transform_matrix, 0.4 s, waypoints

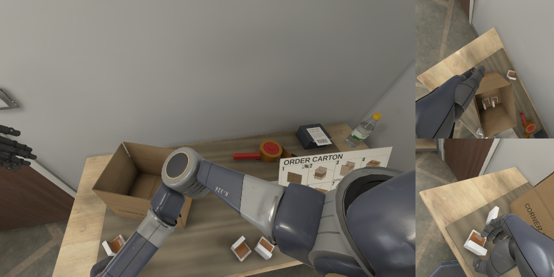R 220 239 105, -23 6 -97, 94 27 -21, 43, tips 15 18 124, 21 76 125, 4 76 125, -12 76 121, -28 78 109. L 551 291 451, 3 -92 -39, -17 -39 91, 29, tips 55 -104 75, 27 -145 95, 4 -150 106, -18 -145 97, -40 -122 85. Base. Head -20 50. Camera 106 -24 804, 60 -22 -77, -34 -94 0
right matrix: -0.253 0.939 -0.232 0.220 0.960 0.273 0.058 0.239 0.118 -0.208 -0.971 0.105; gripper: 0.043; thumb: 0.015 0.018 0.124; index: 0.021 0.076 0.125; middle: 0.004 0.076 0.125; ring: -0.012 0.076 0.121; little: -0.028 0.078 0.109
left matrix: 0.985 -0.173 0.031 0.551 -0.039 -0.386 -0.922 0.291 0.171 0.906 -0.387 0.451; gripper: 0.029; thumb: 0.055 -0.104 0.075; index: 0.027 -0.145 0.095; middle: 0.004 -0.150 0.106; ring: -0.018 -0.145 0.097; little: -0.040 -0.122 0.085
base: 0.000 0.000 0.000
head: -0.350 0.872

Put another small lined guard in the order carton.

right matrix: -0.244 0.941 -0.233 0.221 0.963 0.265 0.059 0.239 0.117 -0.210 -0.971 0.063; middle: 0.004 0.075 0.125
left matrix: 0.984 -0.173 0.031 0.551 -0.039 -0.386 -0.922 0.292 0.171 0.906 -0.387 0.451; thumb: 0.055 -0.103 0.075; middle: 0.004 -0.153 0.102
head: -0.352 0.872
